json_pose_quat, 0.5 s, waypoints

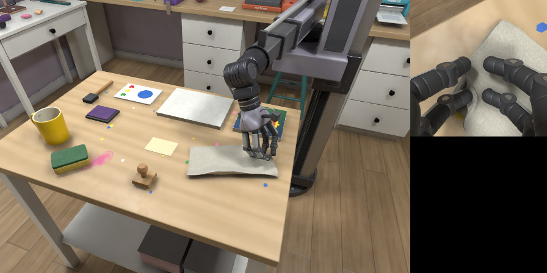R 87 724 783, -44 22 -87, 45 89 0, 11, tips 18 -14 145, 18 12 145, -18 11 144, -18 -14 144. Camera 72 1314 1340, 24 -71 -66, -94 -33 1
{"arm": {"position": [0.087, 0.724, 0.783], "rotation": [0.248, -0.226, -0.940, -0.057], "gripper": 0.011, "thumb": [0.018, -0.014, 0.145], "index": [0.018, 0.012, 0.145], "middle": [-0.018, 0.011, 0.144], "ring": [-0.018, -0.014, 0.144]}}

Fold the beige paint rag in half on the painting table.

{"arm": {"position": [0.088, 0.728, 0.782], "rotation": [0.249, -0.225, -0.940, -0.060], "gripper": 0.004, "thumb": [0.018, -0.013, 0.147], "index": [0.018, 0.014, 0.147], "middle": [-0.018, 0.014, 0.148], "ring": [-0.018, -0.014, 0.147]}}
